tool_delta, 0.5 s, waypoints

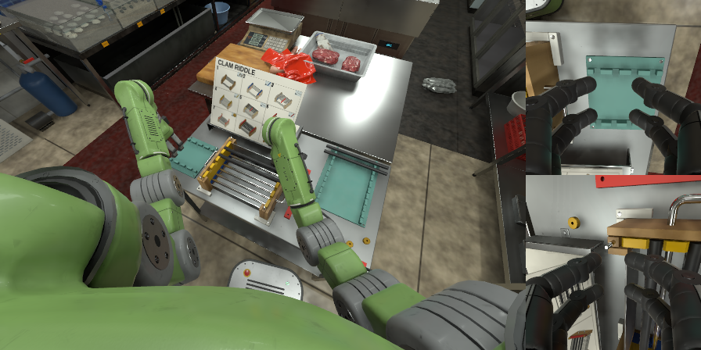R 85 637 451, 16 93 33, -42 36 -83, 22, tips 19 -19 147, 18 19 147, -18 19 147, -18 -19 147. L -367 617 474, 0 100 0, -89 0 45, 34, tips 18 25 147, 18 -25 147, -18 -24 146, -18 25 147. Base. Head 13 60. Camera 784, 0 87 50, 100 0 0

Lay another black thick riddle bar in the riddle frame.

R662410574505501500501i500500500m500500500r500500500 L500500500500500500501t500499500i500499500m500499500r500500500 B500500500 E499499
